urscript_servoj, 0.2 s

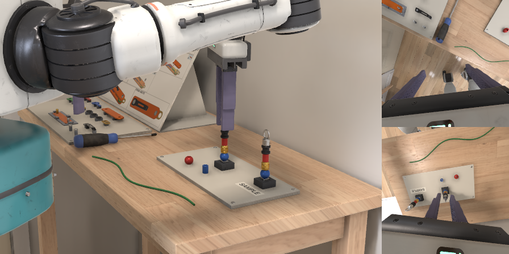R joints 101 37 -100 82 -81 88 -84, 534 -218 106, 0 0 -100, 79 61 0, 29. L joints 104 35 -95 107 -78 90 -109, 423 123 128, 0 0 -100, 0 -100 0, 128. Torso joints 346. Base. Camera -580 -701 448, 86 43 -28, 45 -89 0
servoj([1.7713, 0.6495, -1.7405, 1.4333, -1.4065, 1.5427, -1.4616]) # right
rq_move(198) # right
servoj([1.8174, 0.6052, -1.6558, 1.8601, -1.3609, 1.5663, -1.8957]) # left
rq_move(0) # left
set_torso([0.346])
set_base([0.000, 0.000, 0.0000])

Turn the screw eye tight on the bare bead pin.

servoj([1.7661, 0.6501, -1.7323, 1.4330, -1.4111, 1.5471, -1.5745]) # right
rq_move(255) # right
